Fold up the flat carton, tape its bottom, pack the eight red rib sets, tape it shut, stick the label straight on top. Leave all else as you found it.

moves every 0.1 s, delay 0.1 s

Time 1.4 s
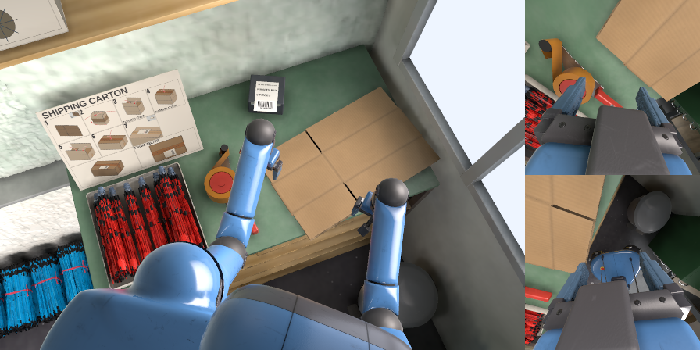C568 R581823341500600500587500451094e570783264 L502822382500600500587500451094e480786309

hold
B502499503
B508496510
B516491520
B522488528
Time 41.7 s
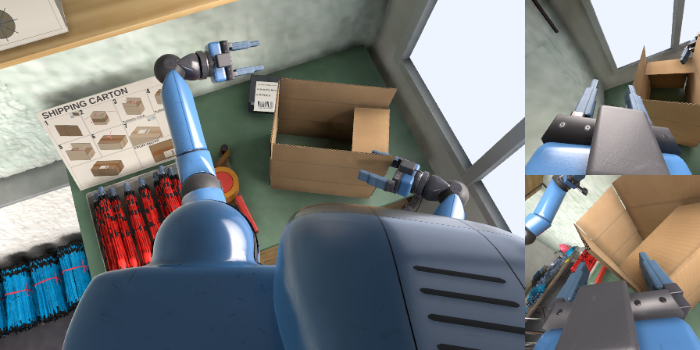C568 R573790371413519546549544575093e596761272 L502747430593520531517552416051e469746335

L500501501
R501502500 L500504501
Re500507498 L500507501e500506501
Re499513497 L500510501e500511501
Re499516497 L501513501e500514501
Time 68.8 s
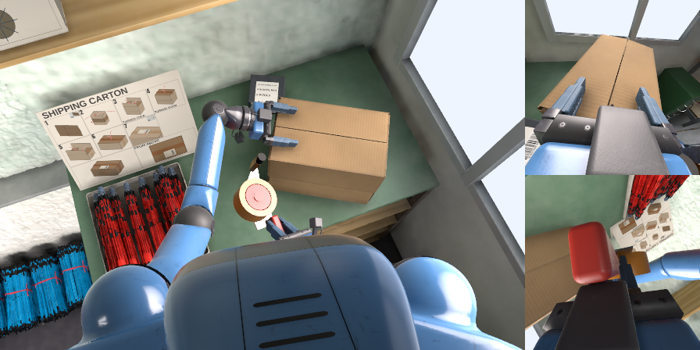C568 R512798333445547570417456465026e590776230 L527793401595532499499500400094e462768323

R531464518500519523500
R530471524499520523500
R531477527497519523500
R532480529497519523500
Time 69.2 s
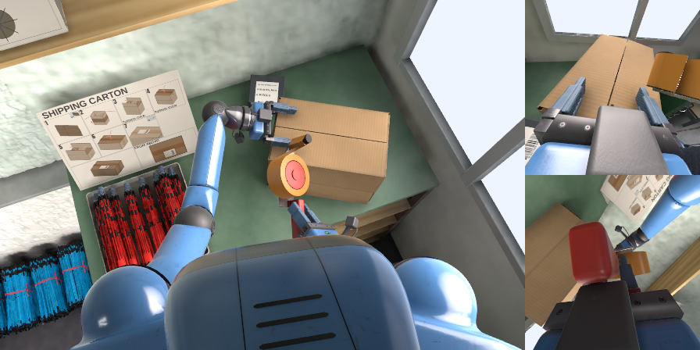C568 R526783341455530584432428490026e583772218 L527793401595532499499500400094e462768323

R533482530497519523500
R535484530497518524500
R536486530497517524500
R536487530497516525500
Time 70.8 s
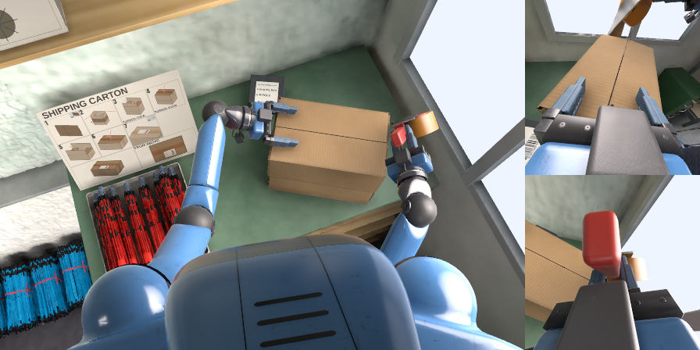C568 R593761382502525597583446512026e560789264 L528793401595532499499500400094e462768323

R536496510497510527500
R536497508498510527500
R537498507498510526500
R538500506497510527500
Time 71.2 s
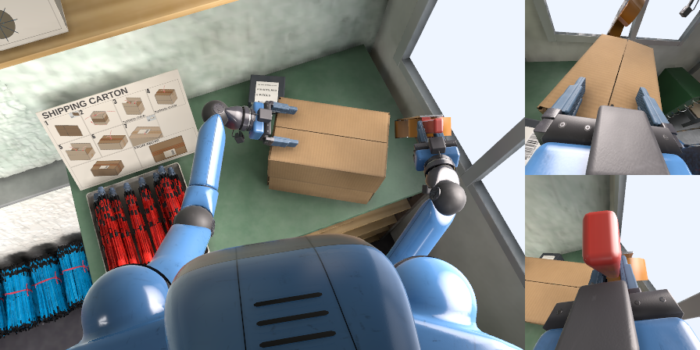C568 R609760386504532595599486500026e568788277 L527793401595532499499500400094e462768323

R539502504497509528500
R539504503497509528500
R537504502497508525500
R522501501499505515500
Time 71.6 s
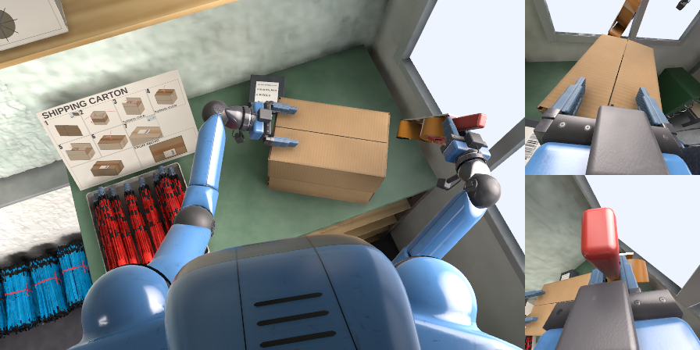C568 R627761388502538592595529486026e579786286 L527793401595532499499500400094e462768323

R507499501
R499499500
R497498500500500500500
hold
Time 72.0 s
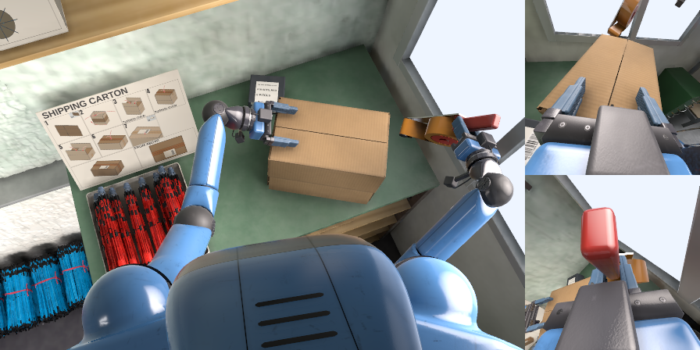C568 R631762388501539592591537483026e583784288 L528793401595532499499500400094e462768323

hold
hold
hold
R500499500
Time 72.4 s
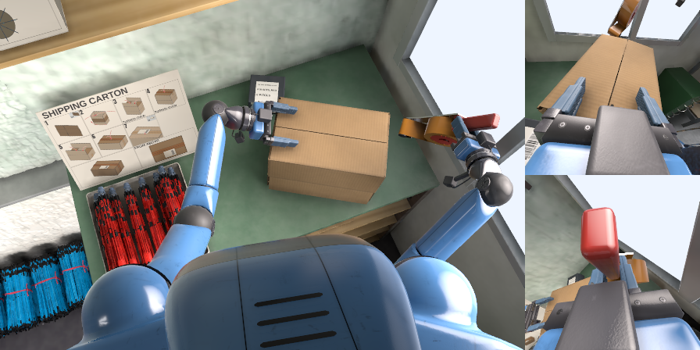C568 R630762388501539592591537483026e583784288 L528793401595532499499500400094e462768323

hold
hold
R500499500501499501500
hold
R501499501500500500500
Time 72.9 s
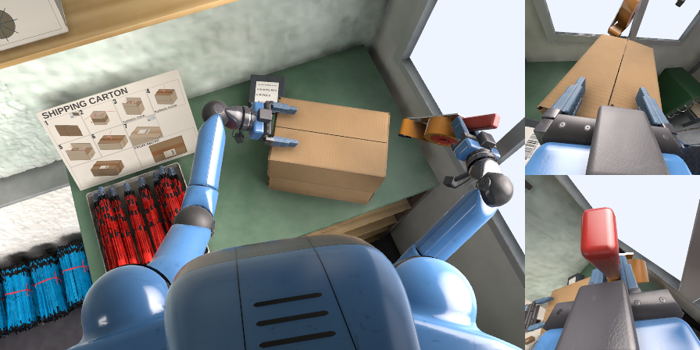C568 R630762388500539592591538484026e583784288 L527793401595532499499500400094e462768323

R501499499 L502504500 B500500501
R504499496501501500500 L506504499500501501500 B500500505
R509499492501502500500 L510504498500502501500 B500500509
R513498489500503500500 L514504498500503501500 B500500513
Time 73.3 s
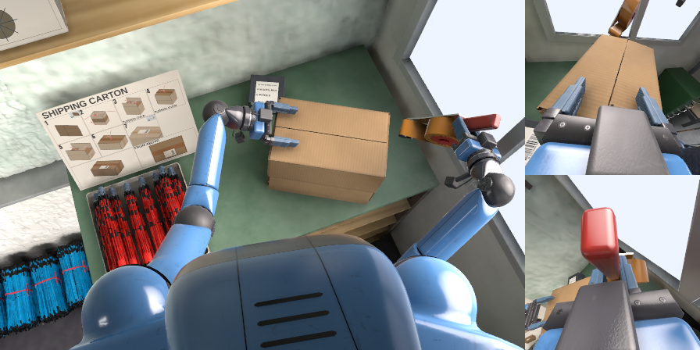C568 R631762388500539592591538484026e583784288 L528793401595532499499500400094e462768323

R516499486500504500500 L517504498500503501500 B500500516
R517499485501504500500 L519504498500503501500 B500500518
R517499485501504500500 L520504497500504501500 B500500519
R517499486501503500500 L519504497500504501500 B500500518
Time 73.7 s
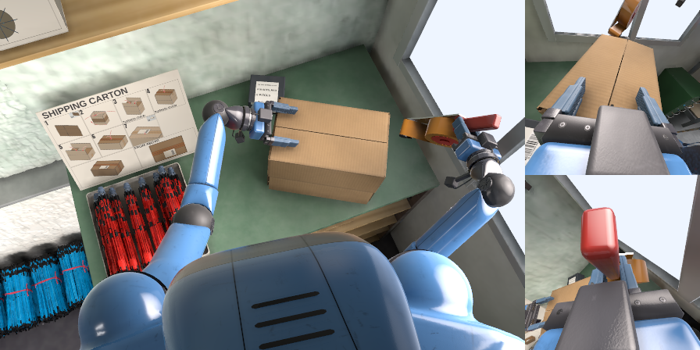C568 R631762387501539592591538484026e582784289 L528793401595532499499500400094e461765323

R515499487500503500500 L517504498500503501500 B500500516
R512499490500503500500 L514504498500502501500 B500500513
R508499494 L509504499 B500500509
R503499497 L504504500
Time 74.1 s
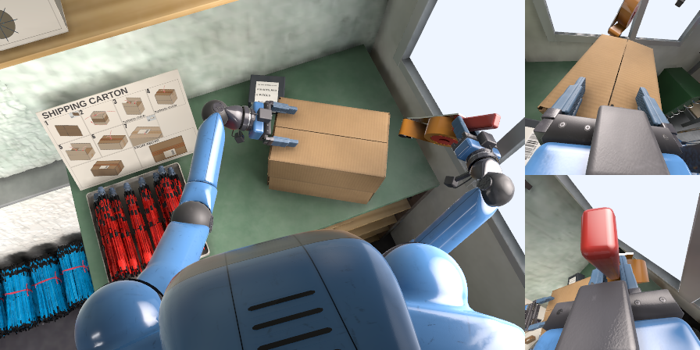C568 R631762388500539592591537484026e581785291 L527793401595532499499500400094e461762324

hold
R500499500
hold
hold
R491514499491495503500 L498505501500500501460
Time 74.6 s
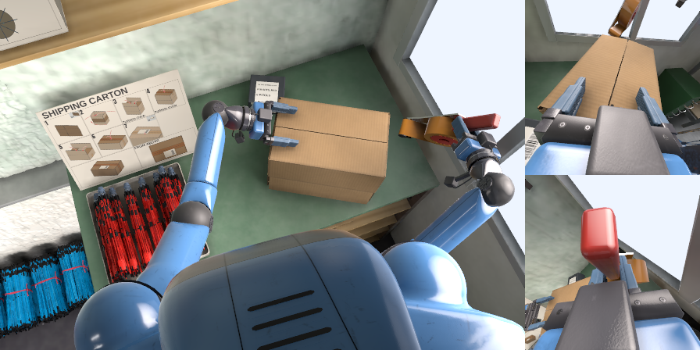C568 R631762388500539592591537484026e581785291 L528793402595532499499500400094e461762324

R483527499483491505500 L497510501500500502460
R481525500484491504500 L497513501500500502460
R482518501489494503500 L498513501500499502500
R483509502494497502500 L498511500500499503460
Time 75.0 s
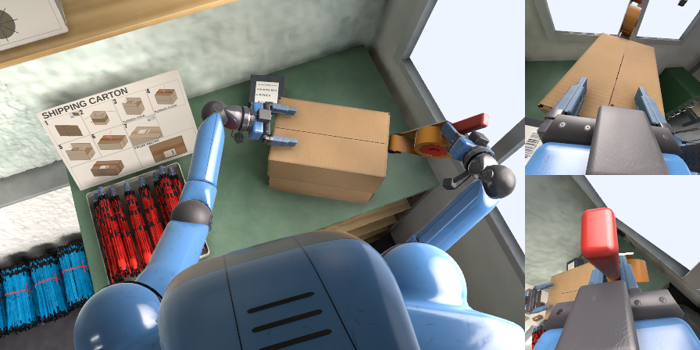C568 R625770387489556582591539486026e583783295 L527794402595532499499500400082e461761325

R484500503 L498511499500500503463
R489490503500499500500 L499511499
R491482503500499499500
R491479504500500498500
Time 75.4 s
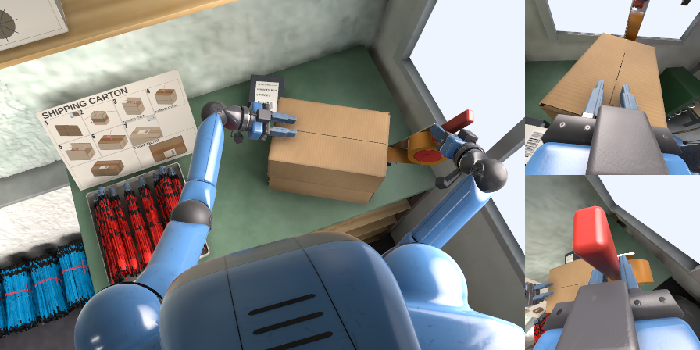C568 R619771387487560579592538486027e582783296 L527794402595532500499501400030e461761325

R490479504500500497500
R488480504500499496500
R487480504499499495500
R487481504499500495500
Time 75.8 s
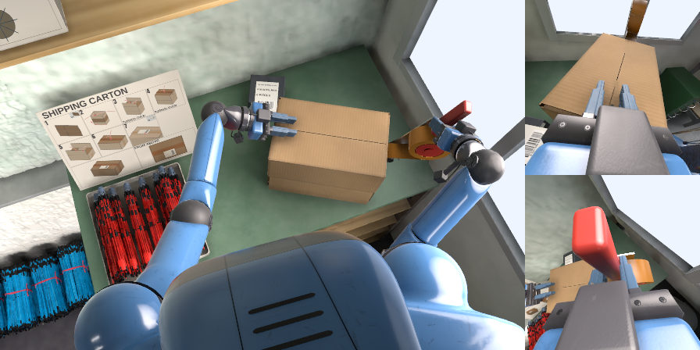C568 R616764388492562578594531485027e583782300 L527794402595532500500501400030e461761325

R487483504500500495500
R486485504500500495500
R486487504499499495500
R486487505499499495500
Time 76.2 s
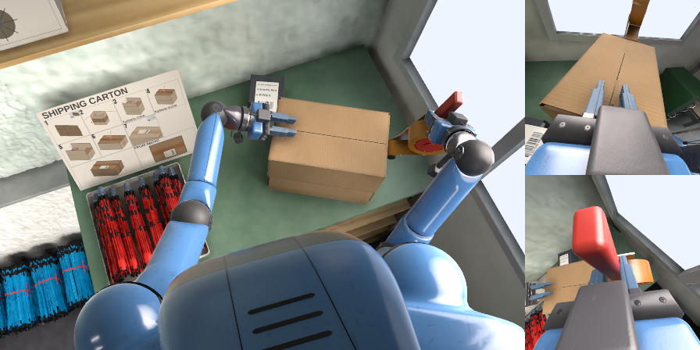C568 R611755389500565576597518484027e582780305 L527794402595532500500501400030e461761325

R486488505500500495500
R486489504500500495500
R486491504499499495500
R487495505499499495500
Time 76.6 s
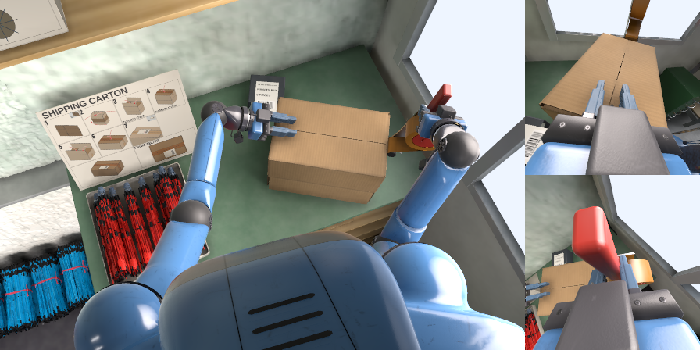C568 R605750390507566575599507484027e580779309 L527794402595532500500501400030e461761325

R487498504499500494500
R487499504499500495500
R487499504499500495500
R487500504499500496500
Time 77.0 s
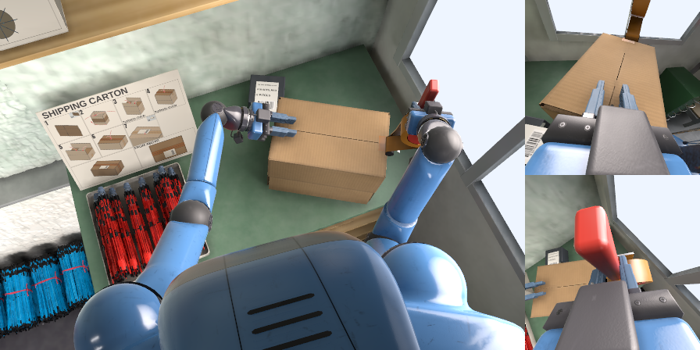C568 R600749391514566574599497485026e576779311 L527794402595532500500501400030e461761325

R487502504500500496500
R486504505499499497500
R486504505499499497500
R486505505499500498500
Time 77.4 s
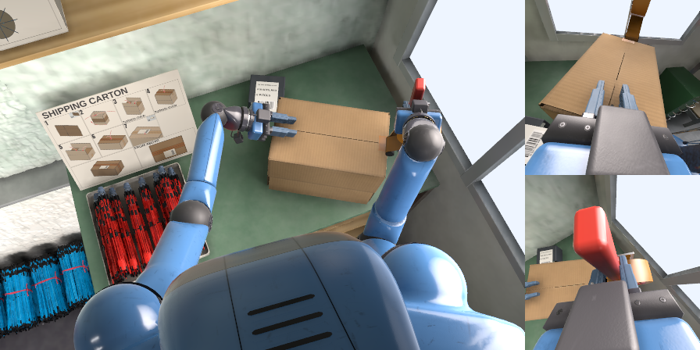C568 R595749392520565573598487485026e571780312 L527794402595532500499501400030e461761325

R486506505499500498500
R490505505
hold
hold
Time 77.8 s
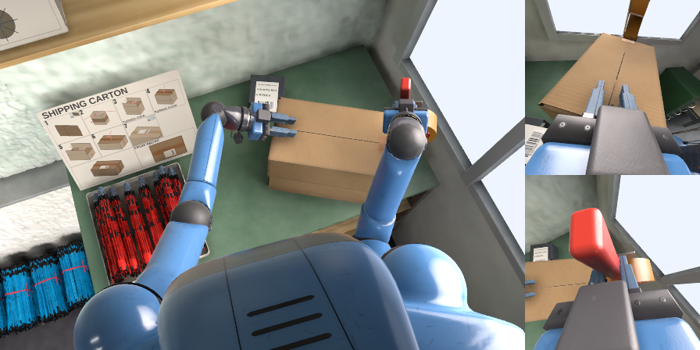C568 R590749393525565572597480485027e567780311 L527794402595532500500501400030e461761325

hold
R488505505500500501500 L500509501
R477506506500500500500 L499507501
R472507507500499500500 L499505501
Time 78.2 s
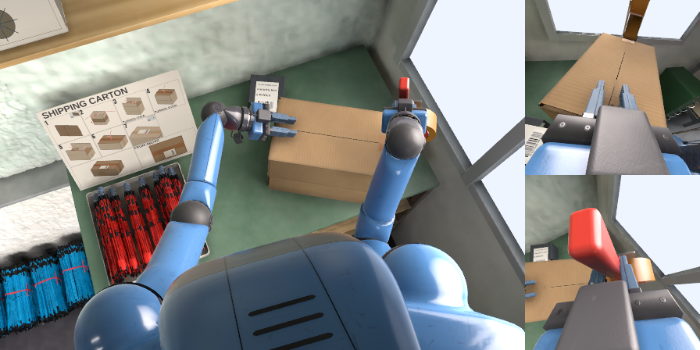C568 R589750393526565572596479484028e566780311 L527794402595533500500500400030e461761325

R471507507499499501500 L499504500500499501500
R468506507498499503500 L498502494500495498500
R465505507498499504500 L497501487500491496500
R463504506499500504500 L497500484501489495500
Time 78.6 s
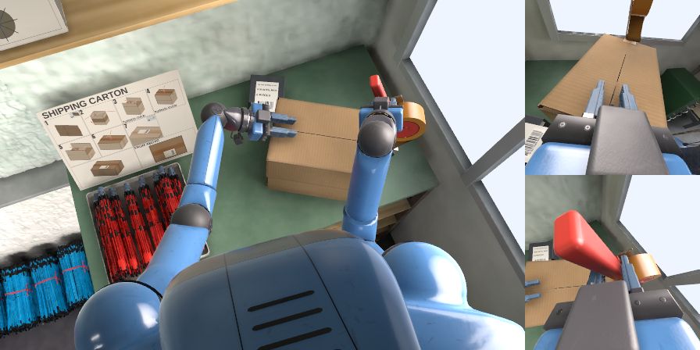C568 R578751396530563572595472485031e560781311 L526794401595532503503500400030e460765321

R463503506500500503500 L497499483501488494500
R464503506500499503500 L498500483501488495500
R464502507500499503500 L500501483501488496500
R464501507500500502500 L501501482501488496500
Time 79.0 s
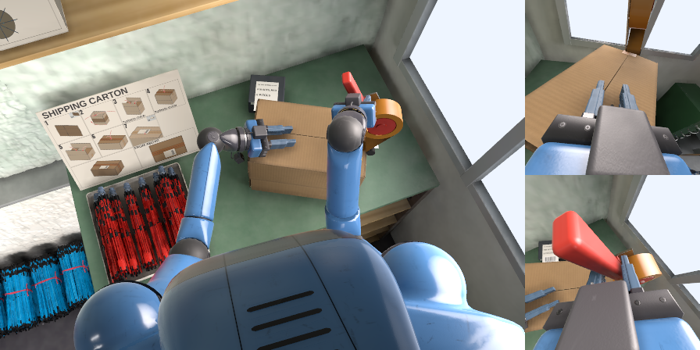C568 R563752398531563571594470485031e552780312 L525793394595524520520500402031e458778303

R463501506500500503500 L503501482502487495500
R464502505500500504500 L504501485502487495500
R467504506499500502500 L504501488501488496500
R467504507499500501500 L505501490501488497500
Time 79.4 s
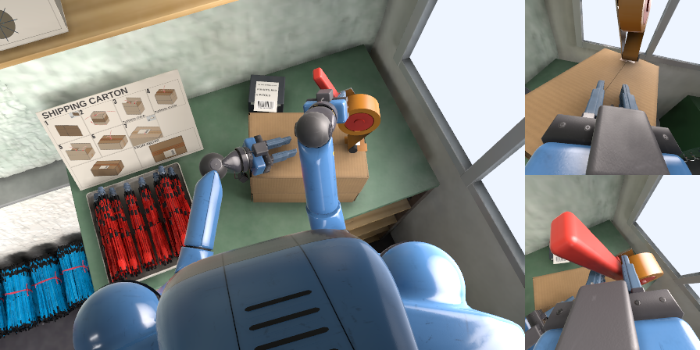C568 R547751401533562571593467485033e545778314 L525793386591520537537500407031e457785286

R467505507499500501500 L504501492501489498500
R467504507500500500500 L504501494500490499500
R467504507500500499500 L503500496500491499500
R467504507500499499500 L503500497500494499500
